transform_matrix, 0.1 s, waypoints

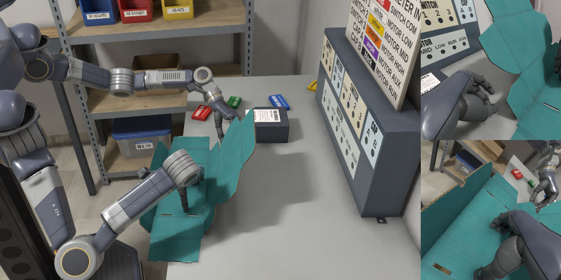R 448 -207 816, 2 0 -100, 27 96 1, 85, tips 15 -4 124, 21 94 125, 3 96 124, -12 96 122, -28 95 107. L 619 -20 834, -23 -50 -84, -64 72 -25, 7, tips 15 -42 125, 21 -77 126, 4 -51 125, -13 -51 122, -28 -53 109. Base. Camera 340 -991 1614, 18 77 -61, 96 -26 -4
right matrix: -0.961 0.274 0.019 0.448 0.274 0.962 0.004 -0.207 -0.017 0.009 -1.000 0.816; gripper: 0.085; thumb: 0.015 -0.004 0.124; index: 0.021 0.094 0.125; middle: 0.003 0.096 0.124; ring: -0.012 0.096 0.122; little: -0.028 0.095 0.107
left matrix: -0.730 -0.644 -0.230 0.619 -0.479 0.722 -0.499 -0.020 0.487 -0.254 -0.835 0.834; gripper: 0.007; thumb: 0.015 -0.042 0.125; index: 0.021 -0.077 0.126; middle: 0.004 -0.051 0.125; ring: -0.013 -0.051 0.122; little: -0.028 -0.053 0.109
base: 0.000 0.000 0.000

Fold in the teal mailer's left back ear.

right matrix: -0.963 0.271 -0.002 0.446 0.271 0.963 0.003 -0.209 0.003 0.002 -1.000 0.795; gripper: 0.070; thumb: 0.015 0.001 0.125; index: 0.021 0.093 0.125; middle: 0.004 0.095 0.125; ring: -0.013 0.096 0.122; little: -0.028 0.097 0.107
left matrix: -0.730 -0.645 -0.227 0.597 -0.485 0.722 -0.493 -0.038 0.482 -0.249 -0.840 0.829; gripper: 0.005; index: 0.021 -0.071 0.126; middle: 0.004 -0.051 0.126; ring: -0.013 -0.051 0.121; little: -0.027 -0.053 0.110
